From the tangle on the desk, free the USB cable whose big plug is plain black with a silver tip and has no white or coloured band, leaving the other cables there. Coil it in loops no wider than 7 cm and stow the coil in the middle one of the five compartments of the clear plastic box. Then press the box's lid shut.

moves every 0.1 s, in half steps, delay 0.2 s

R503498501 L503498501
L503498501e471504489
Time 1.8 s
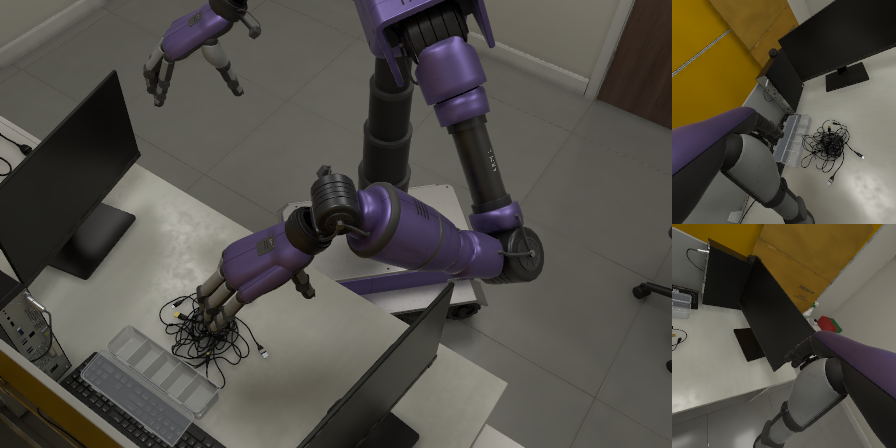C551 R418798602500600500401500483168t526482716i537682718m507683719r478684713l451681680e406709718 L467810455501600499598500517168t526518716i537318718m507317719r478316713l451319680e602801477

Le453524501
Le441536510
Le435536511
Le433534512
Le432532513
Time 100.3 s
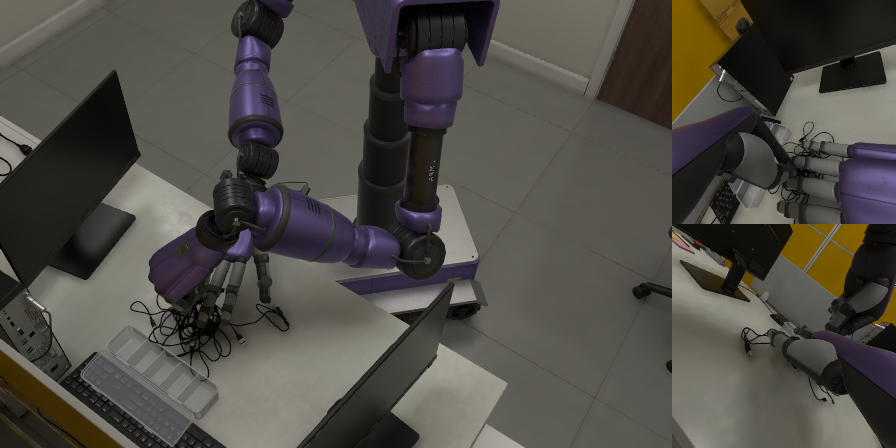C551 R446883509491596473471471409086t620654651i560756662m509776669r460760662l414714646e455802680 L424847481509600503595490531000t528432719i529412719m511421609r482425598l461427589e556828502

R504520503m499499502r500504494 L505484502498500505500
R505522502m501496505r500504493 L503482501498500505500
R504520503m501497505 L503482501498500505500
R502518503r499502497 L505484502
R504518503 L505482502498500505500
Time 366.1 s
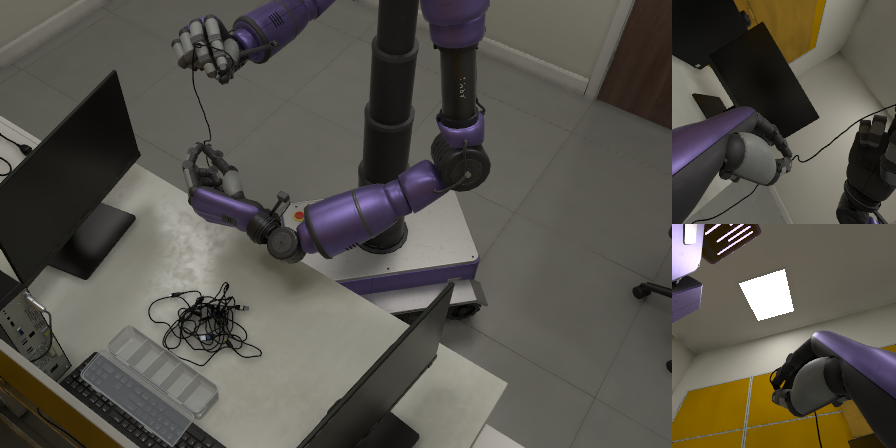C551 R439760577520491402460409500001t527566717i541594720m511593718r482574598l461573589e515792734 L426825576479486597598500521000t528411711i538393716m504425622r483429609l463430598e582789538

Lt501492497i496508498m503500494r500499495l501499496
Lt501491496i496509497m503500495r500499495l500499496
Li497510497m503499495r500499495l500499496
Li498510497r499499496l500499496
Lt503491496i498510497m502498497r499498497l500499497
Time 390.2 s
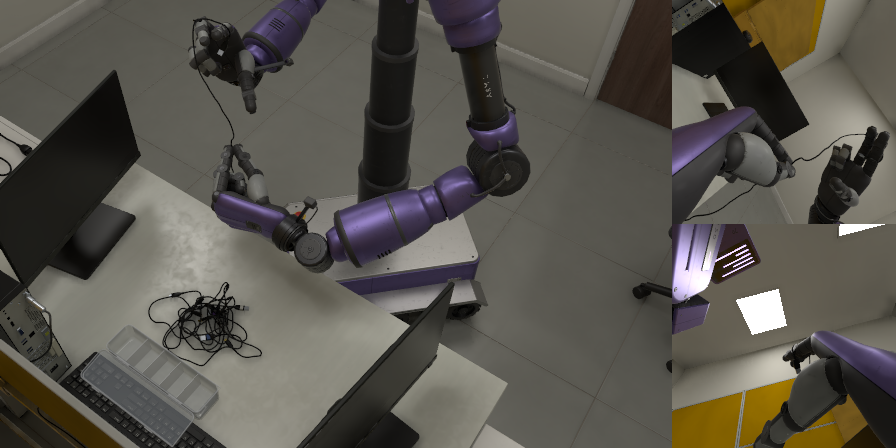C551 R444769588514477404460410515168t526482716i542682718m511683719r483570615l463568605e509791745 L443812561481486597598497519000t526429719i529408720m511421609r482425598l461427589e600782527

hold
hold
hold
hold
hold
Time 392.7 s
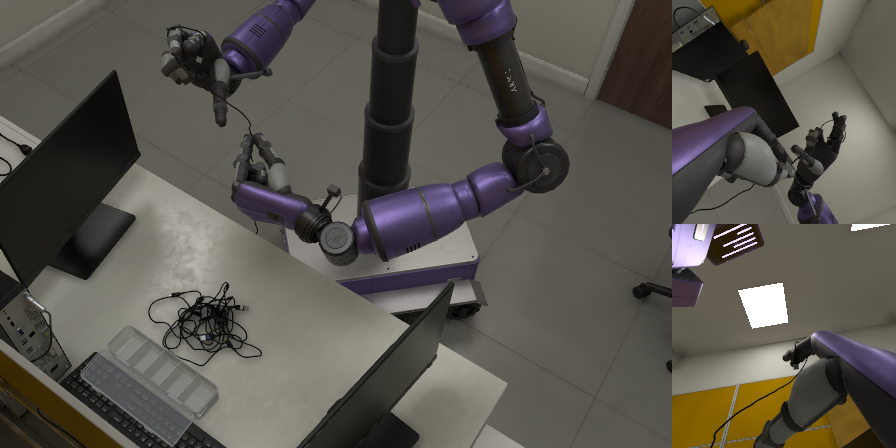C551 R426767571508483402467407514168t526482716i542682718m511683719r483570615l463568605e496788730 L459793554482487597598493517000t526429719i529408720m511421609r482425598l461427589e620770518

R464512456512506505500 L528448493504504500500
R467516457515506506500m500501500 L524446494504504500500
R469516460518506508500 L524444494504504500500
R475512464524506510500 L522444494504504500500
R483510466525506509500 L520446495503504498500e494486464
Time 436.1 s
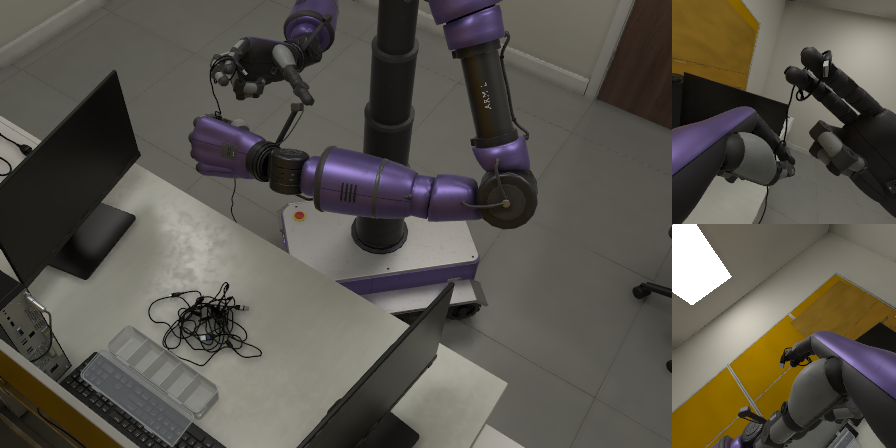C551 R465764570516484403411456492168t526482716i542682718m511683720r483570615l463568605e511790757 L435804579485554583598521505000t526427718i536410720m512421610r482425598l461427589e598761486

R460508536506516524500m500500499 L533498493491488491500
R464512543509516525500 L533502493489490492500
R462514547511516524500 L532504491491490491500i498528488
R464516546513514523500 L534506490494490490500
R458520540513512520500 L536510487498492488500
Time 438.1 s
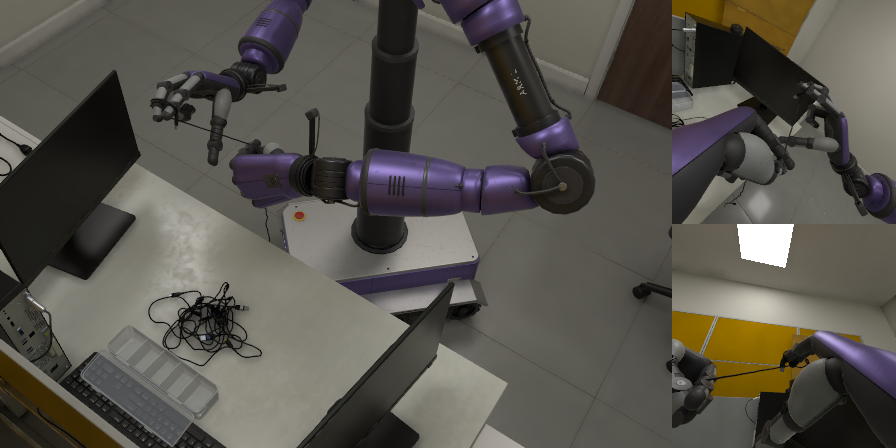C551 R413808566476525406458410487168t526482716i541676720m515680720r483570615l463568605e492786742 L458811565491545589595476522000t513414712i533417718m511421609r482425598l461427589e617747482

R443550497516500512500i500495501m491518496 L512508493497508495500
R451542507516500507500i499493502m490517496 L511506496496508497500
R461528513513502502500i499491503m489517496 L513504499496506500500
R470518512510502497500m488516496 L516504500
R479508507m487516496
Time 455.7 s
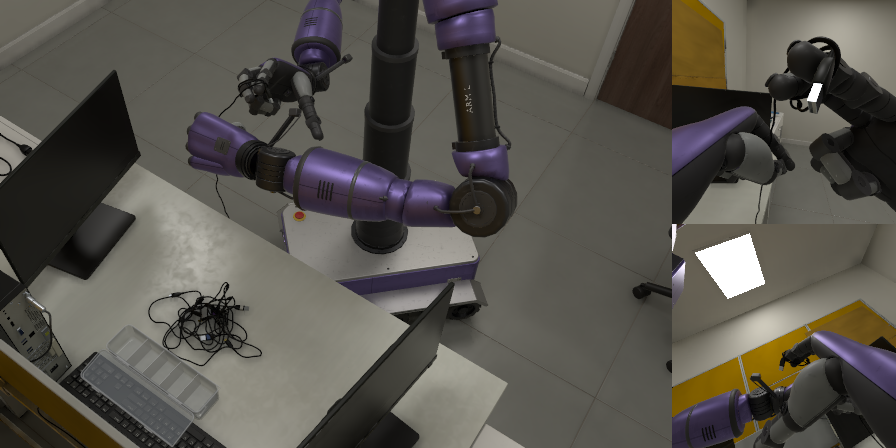C551 R477786571513493401427432495168t526482716i542681718m511683719r483570615l463568605e510789757 L433816586491566574594530484000t513414713i533420717m511420609r482425598l461427589e583761480

Ri500492503
Ri500492503
Ri501496501
Ri501499500m499503499
Ri501502499
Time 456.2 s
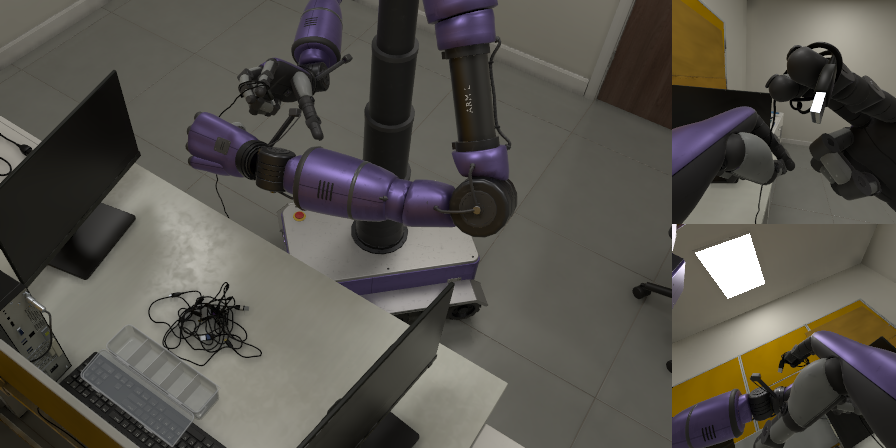C551 R477786571513493401427432495168t526482716i540674721m512680720r483570615l463568605e510789757 L433816586491566574594530484000t513414713i533420717m511420609r482425598l461427589e583761480

Ri502504498m498506499
Ri503506498
Ri503508498m497507499
Ri503509497m497507498
Ri503508497m497506498
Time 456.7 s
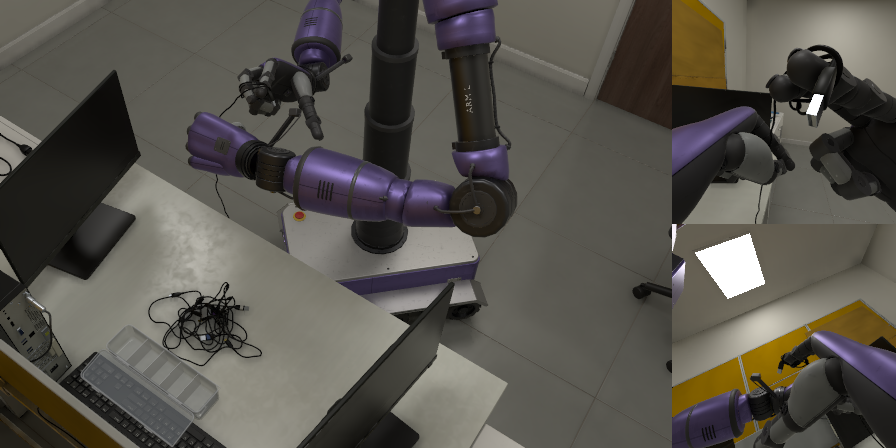C551 R477786571513493401427432495168t526482716i541678720m511682720r483570615l463568605e510789757 L433816586491566574594530484000t513414713i533420717m511420609r482425598l461427589e583761480

Ri503506498
hold
Ri503505498
hold
Rm499502500
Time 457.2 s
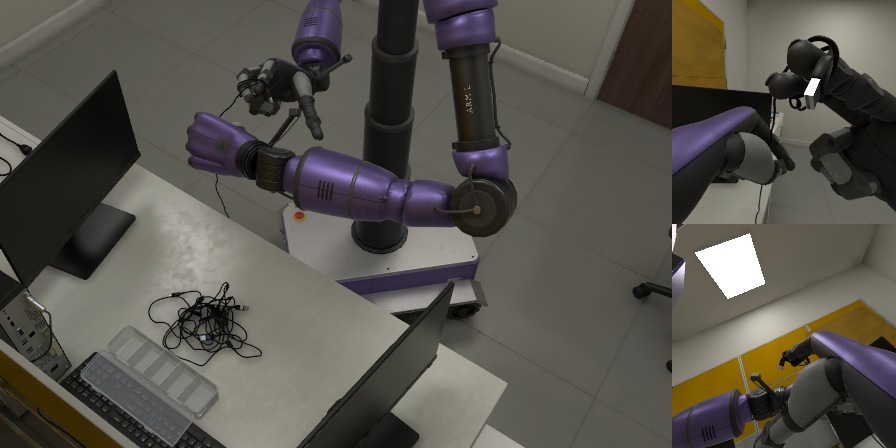C551 R477786571513493401427432495168t526482716i542685718m511685718r483570615l463568605e510789757 L433816586491566574594530484000t513414713i533420717m511420609r482425598l461427589e583761480

Ri502502499
Ri502502499m498502500
hold
Rm498502500
Rm498502500
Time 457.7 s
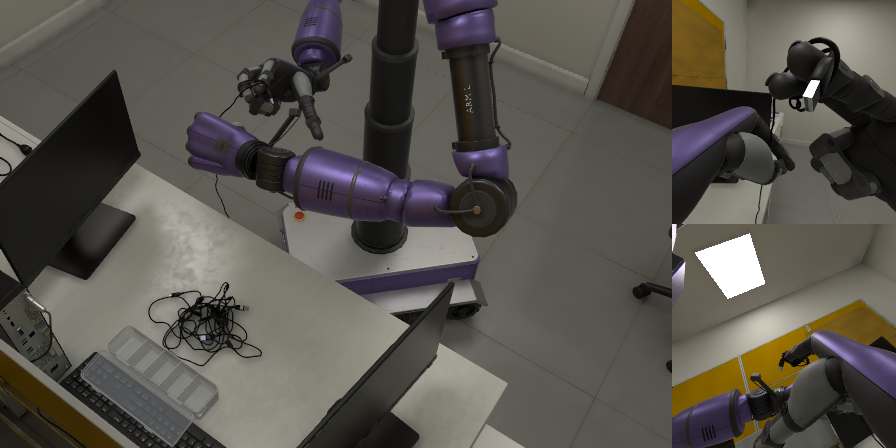C551 R477786571513493401427432495168t526482716i542682719m511684719r483570615l463568605e510789757 L433816586491566574594530484000t513414713i533420717m511420609r482425598l461427589e583761480

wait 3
Ri502505499
Ri502505498
hold
Ri500501500
Ri500498501
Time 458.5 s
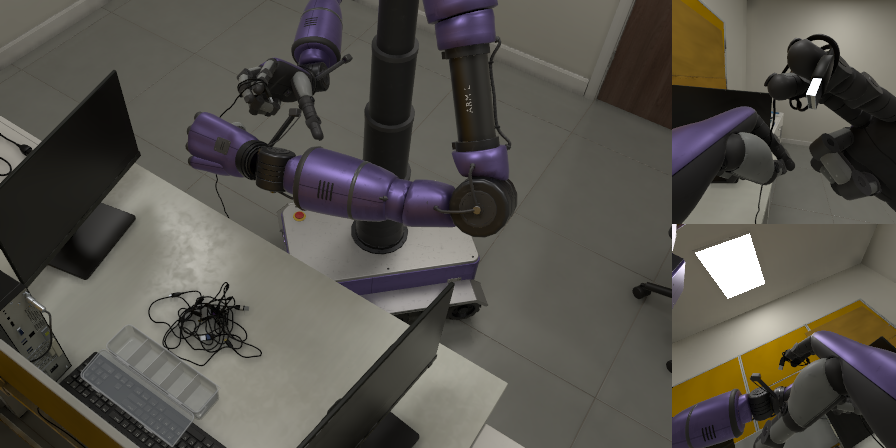C551 R477786571513493401427432495168t526482716i543686717m510685719r483570615l463568605e510789757 L433816586491566574594530484000t513414713i533420717m511420609r482425598l461427589e583761480

Rm500499500
hold
Ri500498501m501499500
hold
Ri500498501
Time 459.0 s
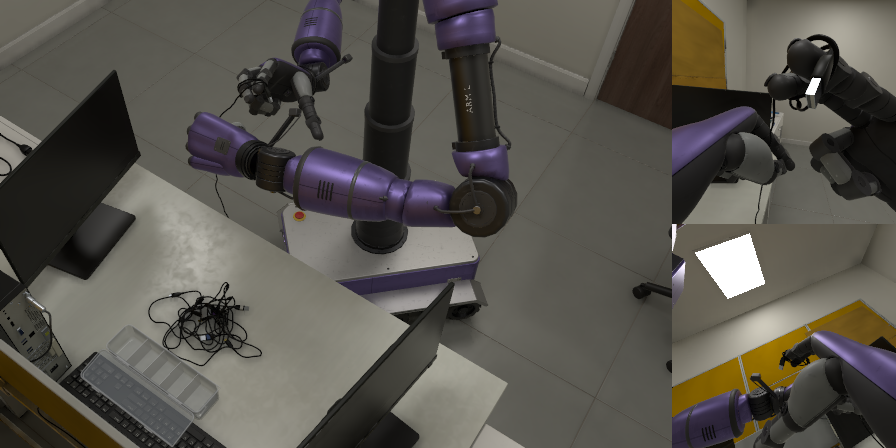C551 R477786571513493401427432495168t526482716i542684718m510684719r483570615l463568605e510789757 L433816586491566574594530484000t513414713i533420717m511420609r482425598l461427589e583761480

hold
hold
hold
hold
hold
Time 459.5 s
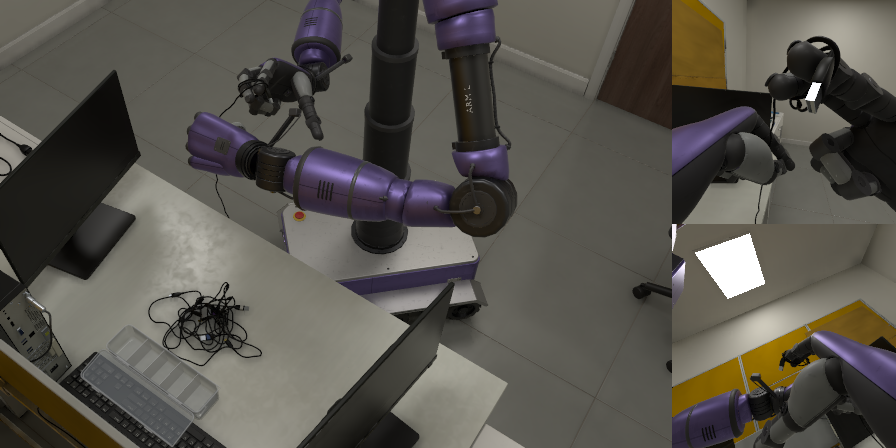C551 R477786571513493401427432495168t526482716i542682718m511683719r483570615l463568605e510789757 L433816586491566574594530484000t513414713i533420717m511421609r482425598l461427589e583761480

hold
hold
hold
hold
hold
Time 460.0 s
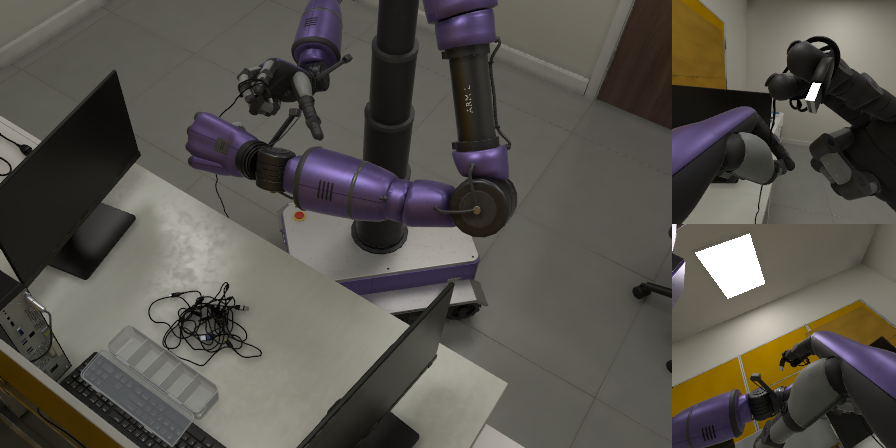C551 R477786571513493401427432495168t526482716i542682718m511683719r483570615l463568605e510789757 L433816586491566574594530484000t513414713i533420717m511421609r482425598l461427589e583761480

hold
hold
Ri500499500
R506500503500498500500 L500498500
R513502507499494498500i500498500 L497498499503502501500
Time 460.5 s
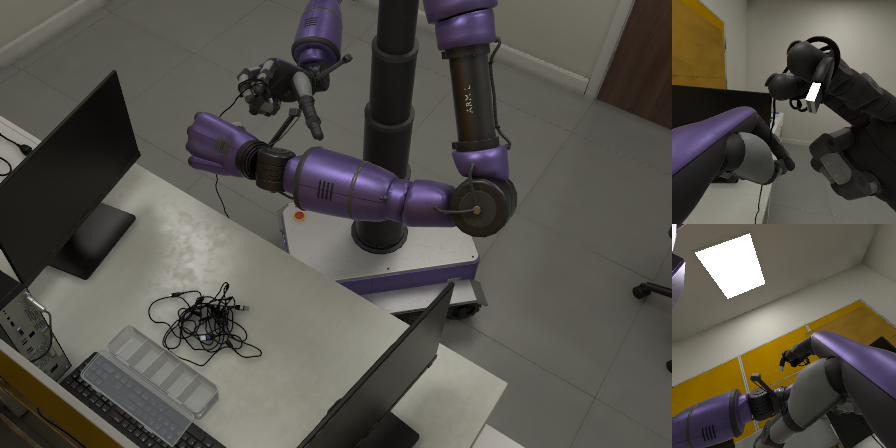C551 R477786571513493401427432495168t526482716i542682719m511683719r483570615l463568605e510789757 L433816586491566574594530484000t513414713i533420717m511421609r482425598l461427589e583761480

R521506513497486495500i500498501 L494498501505504502500
R525510520498480492500i500497501 L488498502505504502500
R527514528498476492500i500495501 L484498504505506502500
R526512534498476492500i500495501 L484496504505506502500
R525512536499474489500i500496501 L486494503505506502500
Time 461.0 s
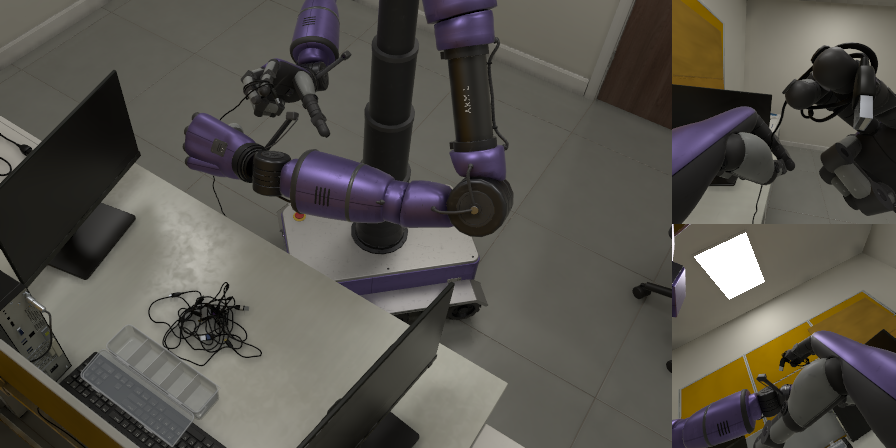C551 R482788575523491403425435488168t526482716i541679719m511683719r483570615l463568605e502787761 L431816587492564577593532483000t513414713i533420717m511421609r482425598l461427589e580764483

R525510541500474488500i500496501m499501499 L486492503506504503500
R521506546500474488500i500495501 L484490504506504503500
R518502552501476490500i501495501 L485490506507506501500
R519494554501476490500i501495502 L485488506505504502500
R520486553500478488500i501495502m499503500 L484490504505504502500
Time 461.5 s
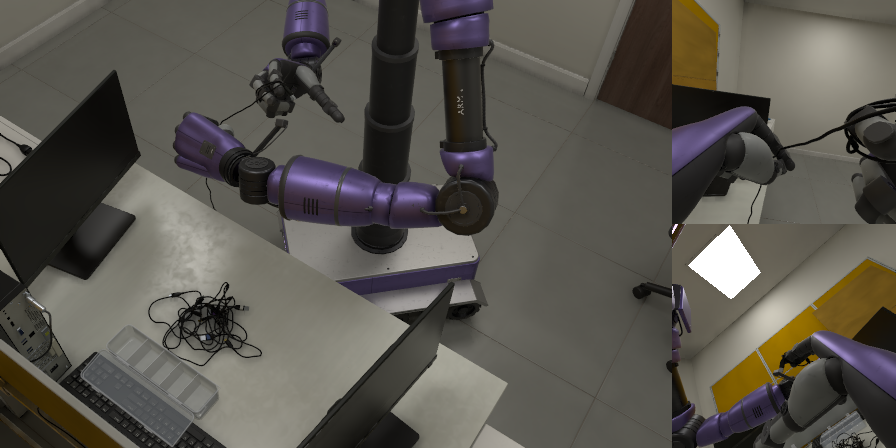C551 R490790588544487411422445470168t526482716i540674720m511682719r483570615l463568605e489781770 L426813588496558581591535479000t513414713i533420717m511421609r482425598l461427589e575769488

R523476542500482491500i501493502 L487492505505502502500
R526476527498490497500i502493502 L490494503504500500500
R521478513
R515490506m498504499 L502500499
R505496502i503497500m498505499
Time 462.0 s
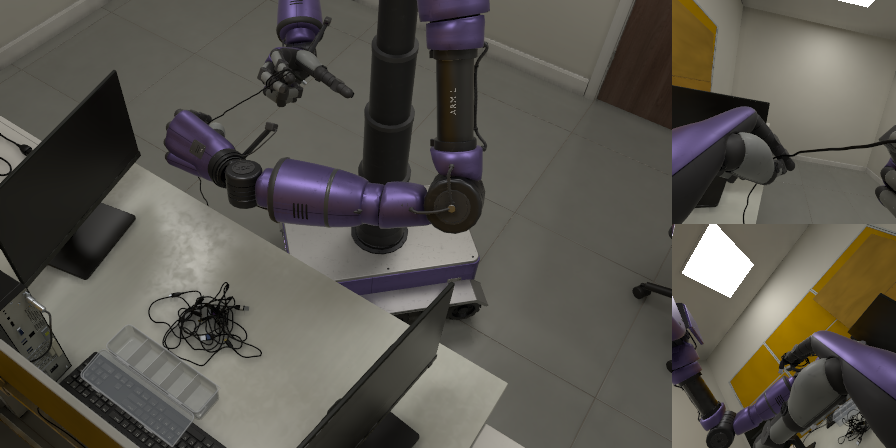C551 R495786597552484416422451461168t526482716i539672721m512681720r483570615l463568605e484776779 L422812590498555584591537479000t513414713i533420717m512421609r482425598l461427589e571771491

Ri503498500 L502500499501500502500
R503498501498498501500i504499500m498506499
Ri503494502
Rm498504499
Ri502493502
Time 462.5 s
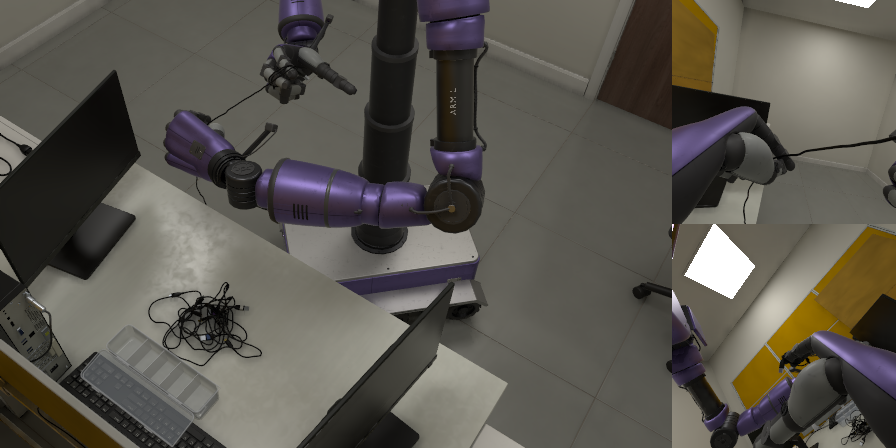C551 R496785598553483417422451461168t526482716i541675720m512683719r483570615l463568605e484775779 L422812589497554584590537479000t513414713i533420717m512421609r482425598l461427589e571772492

Ri503497500m497504499
Ri503498500
Ri503497501
Ri502497501
Ri502495501
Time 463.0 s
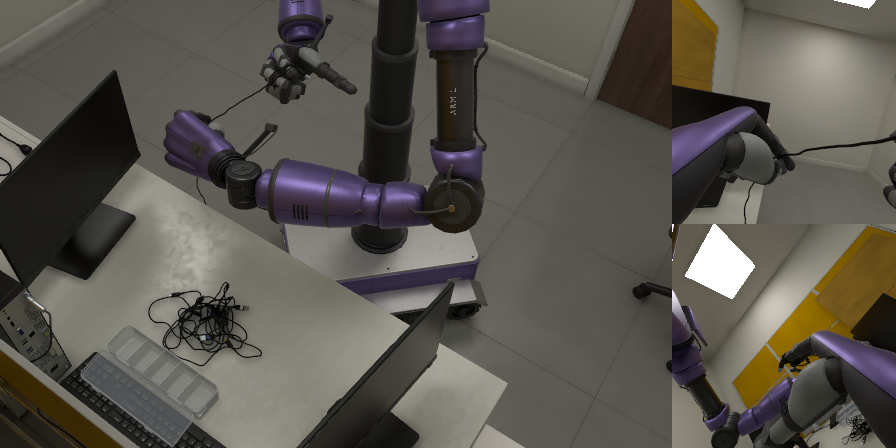C551 R496785598553483417422451460168t526482716i541675720m511683719r483570615l463568605e484775779 L422812589497554584590537479000t513414713i533420717m512421610r482425598l461427589e571772492

Ri502494501
Ri502495501
Rm497504499
Ri502495502
Ri502494502
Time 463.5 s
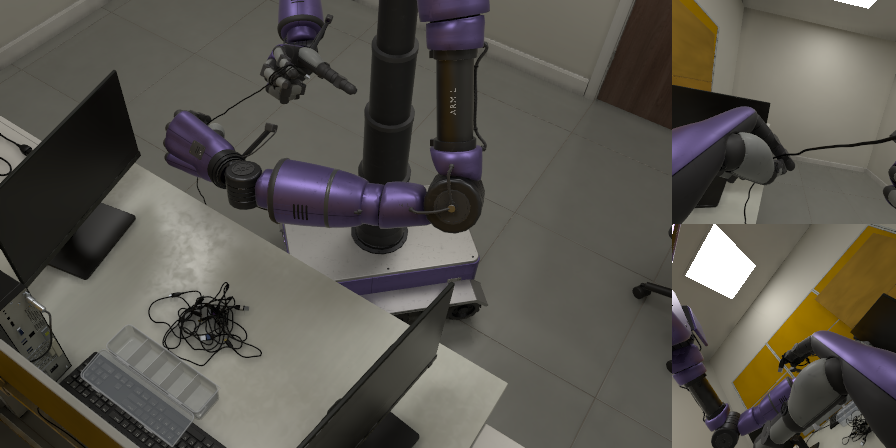C551 R496785598553483417422451460168t526482716i541674720m511683719r483570615l463568605e484775779 L422812589497554584590537479000t513414713i533420717m512421610r482425598l461427589e571772492

Ri502492502
Ri502492502
Ri502492502m497505499
Ri502492502
Ri502493501m497506499
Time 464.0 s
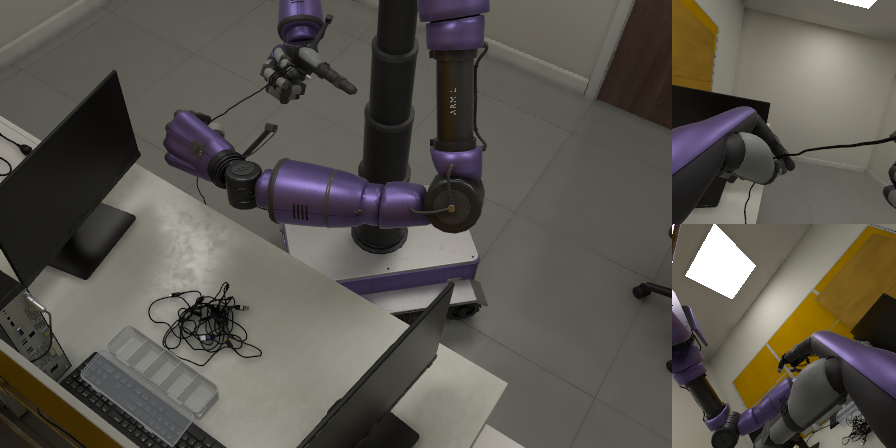C551 R496785598553483417422451460168t526482716i541673721m511682719r483570615l463568605e484775779 L422812589497554584590537479000t513414713i533420717m512421610r482425598l461427589e571772492

Ri502494501
Ri502494502
Ri502492502m497506499
Ri503493502
Ri503497501
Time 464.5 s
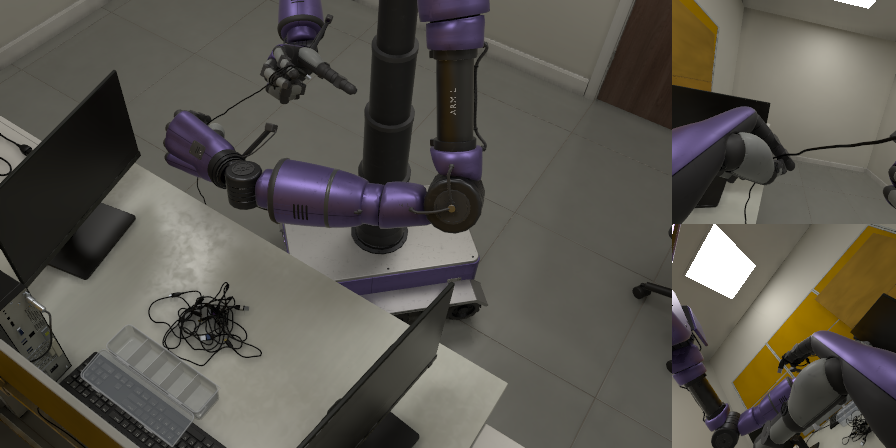C551 R496785598553483417422451460168t526482716i540673721m511682720r483570615l463568605e484775779 L422812589497554584590537479000t513414713i533420717m512421610r482425598l461427589e571772492

Rm497507499
Ri503498500
Ri503498500m497506498
Ri504500500
Ri504503499
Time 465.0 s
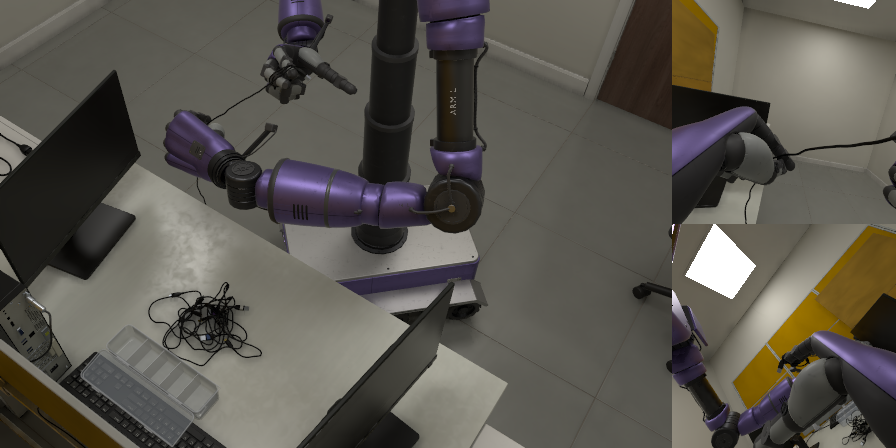C551 R496785598553483417422451460168t526482716i540673721m512682720r483570615l463568605e484775779 L422812589497554584590537479000t513414713i533420717m512421610r482425598l461427589e571772492

Ri505505498m496508498
Ri504505498m496507498
Ri505506498
Ri505507498
Ri504506498m496507499
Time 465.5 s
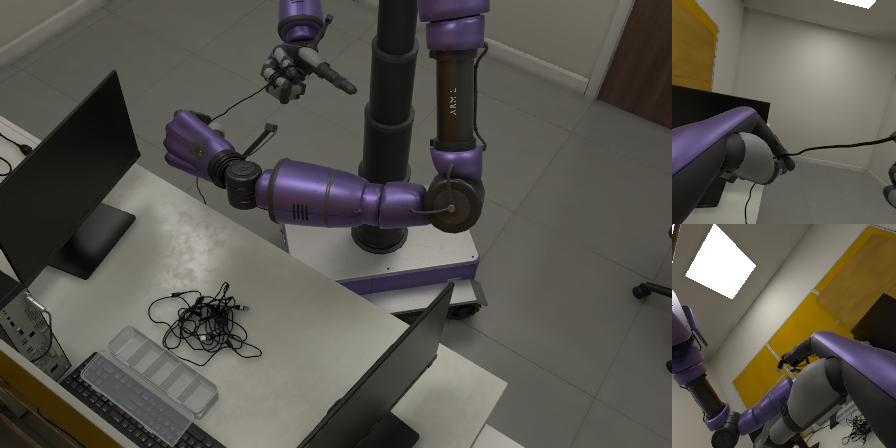C551 R496785598553483417422451460168t526482716i541676720m511683719r483570615l463568605e484775779 L422812589497554584590537479000t513414713i533420717m512421610r482425598l461427589e571772492

Ri503504498
Ri503502499m497503500
Ri503502499
Ri503503499m497502499
hold
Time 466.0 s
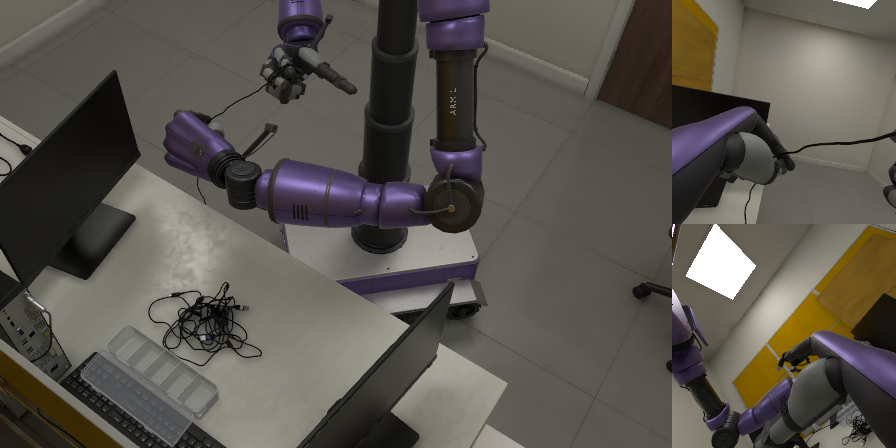C551 R496785598553483417422451460168t526482716i542681719m510686719r483570615l463568605e484775779 L422812589497554584590537479000t513414713i533420717m512421610r482425598l461427589e571772492

Rm498502499
Ri502503499
Ri502502499m499501500
hold
Ri501500500m499500500
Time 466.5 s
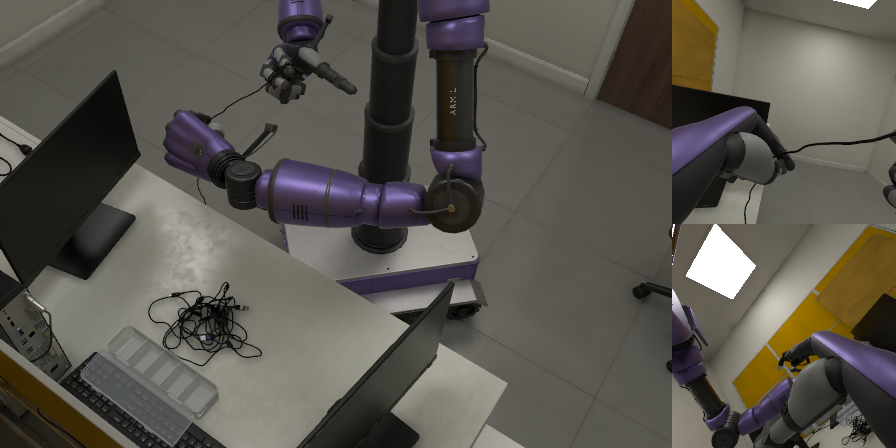C551 R496785598553483417422451460168t526482716i543684718m510686719r483570615l463568605e484775779 L422812589497554584590537479000t513414713i533420717m512421610r482425598l461427589e571772492

Rm499501500
Rm499501500
hold
Ri500501500m500499500
hold
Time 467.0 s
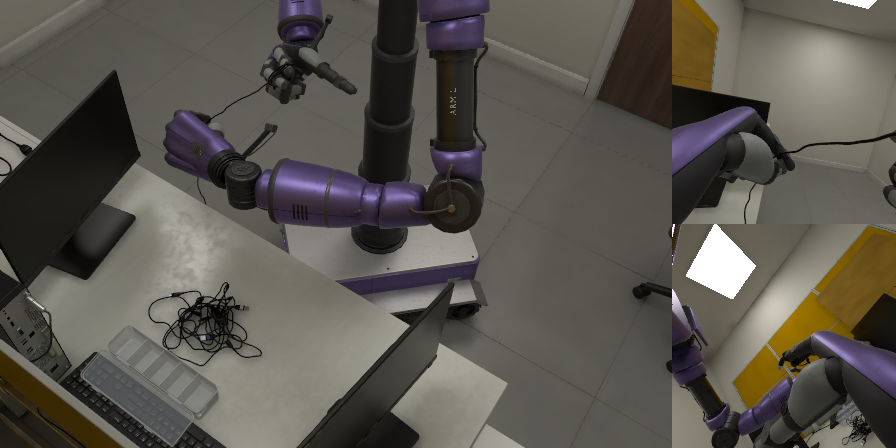C551 R496785598553483417422451460168t526482716i543683718m510685719r483570615l463568605e484775779 L422812589497554584590537479000t513414713i533420717m512421610r482425598l461427589e571772492

hold
R500494496496502500500
R493484488492506502500 L503500501499498498500
R486474478489510504500i500499500m501499500 L506502499
R479466471486514503500 L510504497499498498500
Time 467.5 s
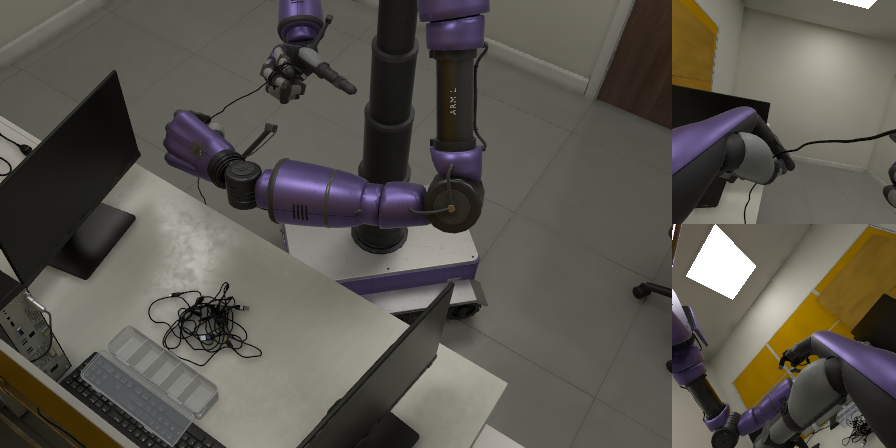C551 R495784597552481417422450462168t526482716i542684718m510684719r483570615l463568605e485777777 L422812589497554584591537479000t513414713i533420717m512421610r482425598l461427589e571772491

R473464465484516504500 L512504498498496497500
R471466464483520507500i500499500 L514504497497494495500
R466468464484522509500 L515504494497492495500
R468472467487522510500i500498501 L518504492497492495500
R468476472489522509500i500498501e511516446 L520504491497490495500
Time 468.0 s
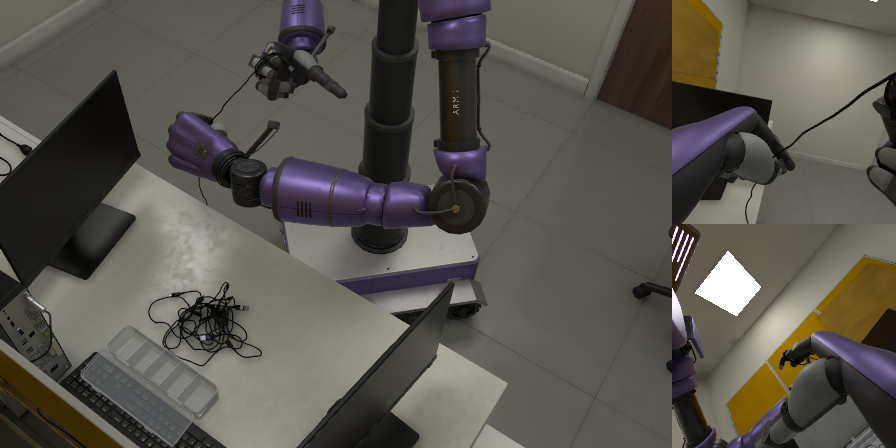C551 R485775588540471413421441484168t526482716i541683718m511683719r483570615l463568605e491783765 L424813588495557582593533483000t513414713i533420717m512421610r482425598l461427589e575769488

R468482476491522508500i500495502 L520504491498490497500e502488483
R471488482492520507500i500492502m500501500 L518504492498490497500e497490486
R482490487494516506500i500492502 L515500494500492496500
R490494494497510504500i500493502 L510500497
Ri501497501
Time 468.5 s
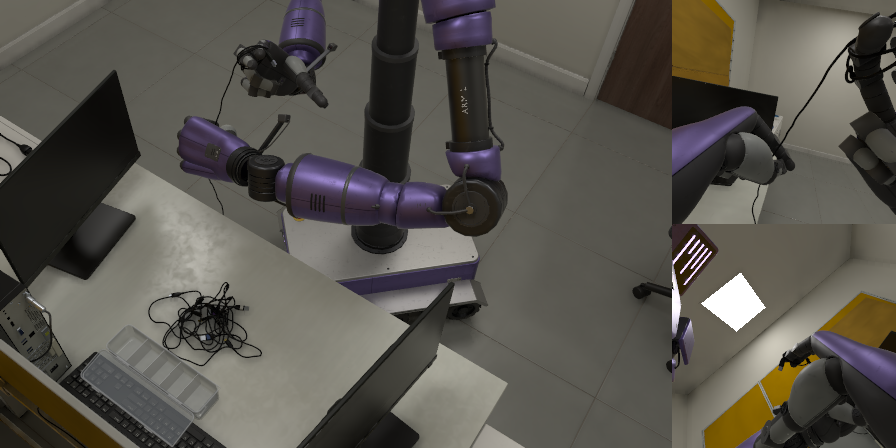C551 R477771582527466410424435502168t526482716i541677720m511681719r483570615l463568605e496787755 L428814586490559580595529491000t513414713i533420717m512421610r482425598l461427589e581763482

Ri501496501m499503500 L503500501
Rm499504499
Ri501496501
Ri501496501m499505499
hold
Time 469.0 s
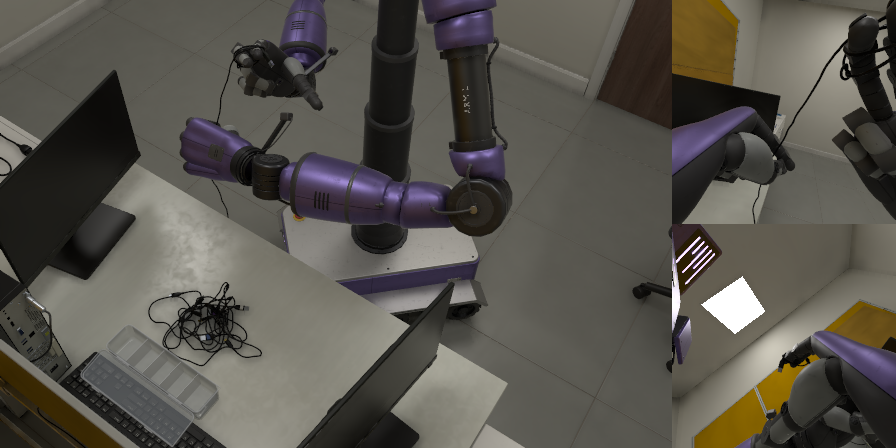C551 R476770581525466409425434504168t526482716i540674720m512681720r483570615l463568605e497787754 L429814585490559580596528491000t513414713i533420717m512421610r482425598l461427589e582763482

Ri501495501m498505499
Rm498505499
Ri502495502
Ri502494502m498506499
hold
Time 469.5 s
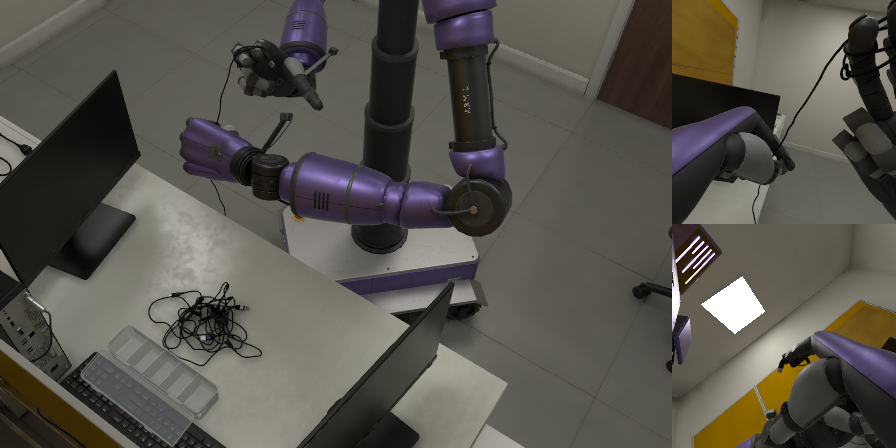C551 R476770581525466409425434504168t526482716i540673721m512682720r483570615l463568605e497787754 L429814585490559581596528491000t513414713i533420717m512421610r482425598l461427589e582763482

hold
Ri503496501m497506498
Rm497507498
hold
Ri503496501
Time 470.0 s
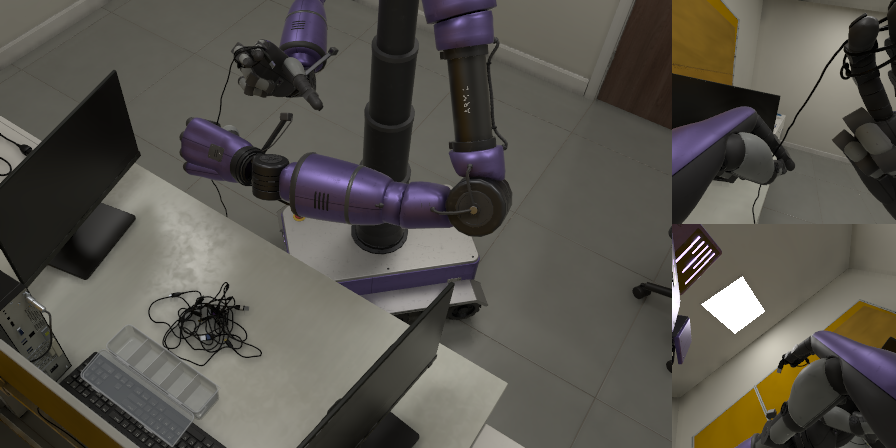C551 R476770581525466409425434504168t526482716i540673721m512682720r483570615l463568605e497787754 L429814585490559581596528491000t513414713i533420717m512421610r482425598l461427589e582763482

Ri503497501
Rm496507499
Ri503497501
Ri503496501
Ri503496501
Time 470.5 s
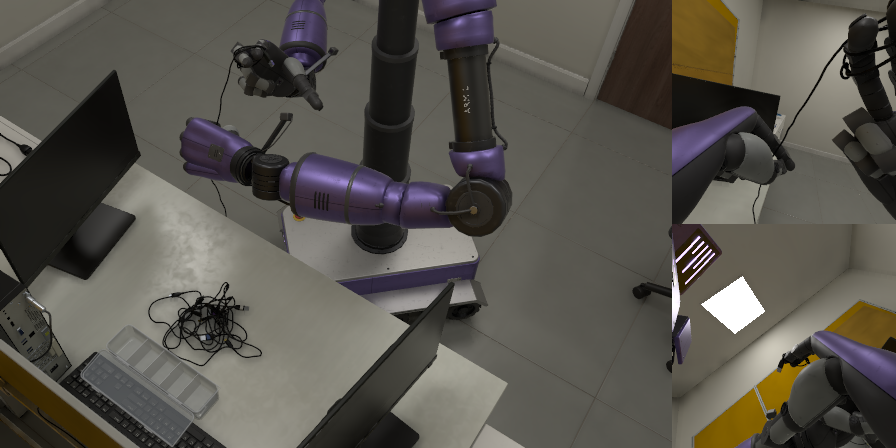C551 R476770582525466409425434504168t526482716i541676720m511683719r483570615l463568605e497787754 L429814585490559581596528491000t513414713i533420717m512421610r482425598l461427589e582763482

Ri503496500m496506498
Ri503497500
Ri503495501
Ri503491503
Ri502489504
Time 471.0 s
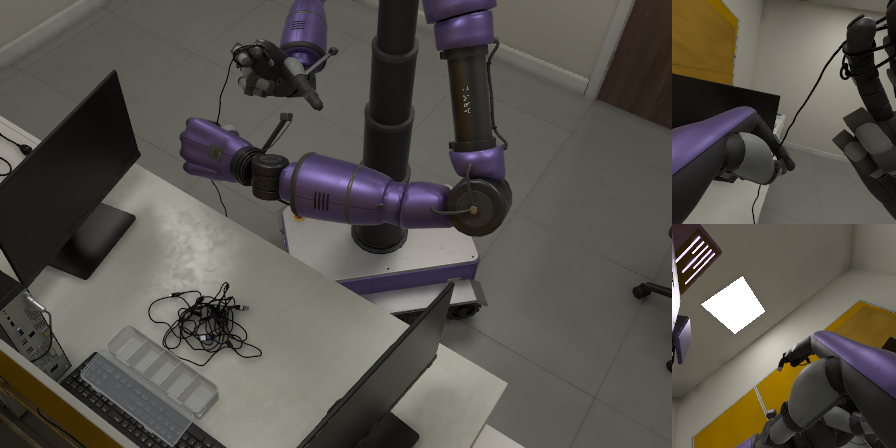C551 R476770582525466409425434504168t526482716i541677719m511684719r483570615l463568605e497787754 L429814585490559581596528491000t513414713i533420717m512421610r482425598l461427589e582763482

Ri502488504m497505499
Ri503493502m497505499
Ri503495501
Ri504499500
Ri504501499m496509498
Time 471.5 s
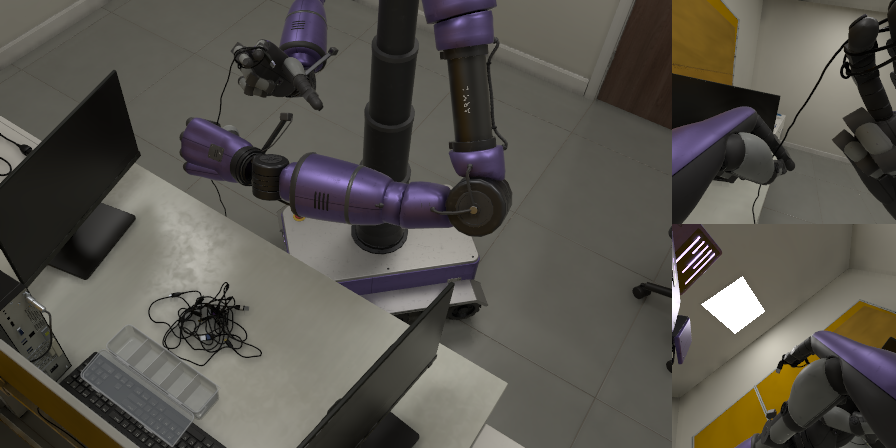C551 R476770582525466409425434504168t526482716i540672721m512681720r483570615l463568605e497787754 L429814585490559581596528491000t513414713i533420717m512421610r482425598l461427589e582763482

Ri505503499m496510498
Ri505505498
Ri505507498m495511498
Ri505507498
Ri505507498m495510498
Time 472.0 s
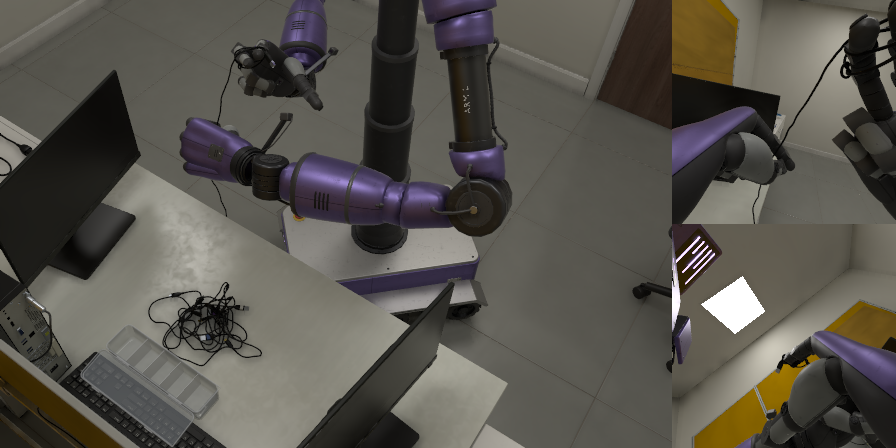C551 R476770582525466409425434504168t526482716i541675721m512681720r483570615l463568605e497787754 L429814585490558581596528491000t513414713i533420717m512421610r482425598l461427589e582763482

hold
Ri503501500m497505499
Rm497503499
Rm497502499
Ri503498501m498501499
